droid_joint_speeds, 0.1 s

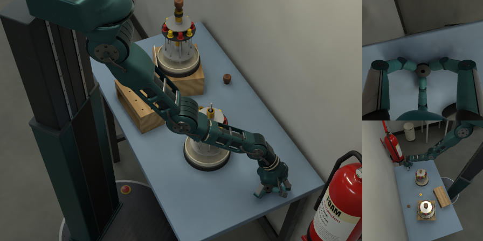R joints -21 26 41 -16 -29 -157, 533 161 -3, 0 0 -100, -99 -17 0, 32, tips 0 -23 136, 21 12 136, -22 12 136. Torso joints 766. Base. Camera 619 -771 1503, -25 56 -79, 91 42 1

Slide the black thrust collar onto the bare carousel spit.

[0.00, 0.01, -0.01, 0.00, 0.00, 0.00, 0.82, 0.000, 0.000, 0.000, 0.016, 0.006, 0.010, -0.005, 0.000, 0.010, 0.000, 0.000, 0.000, 0.00]
